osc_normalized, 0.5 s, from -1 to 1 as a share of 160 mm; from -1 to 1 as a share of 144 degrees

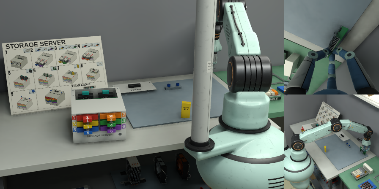R 598 -308 78, 0 1 -100, 99 -16 0, 2, tips 0 -9 148, 7 5 148, -7 5 148. Base. Camera -859 803 763, 81 -41 -43, -44 -90 2

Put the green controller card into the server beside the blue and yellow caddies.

[0.000, 0.000, 0.000, 0.000, 0.000, 0.000, 0.22, 0.000, 0.192, -0.179, -0.208, -0.119, -0.283, 0.208, -0.119, -0.289, 0.000, 0.000, 0.000]
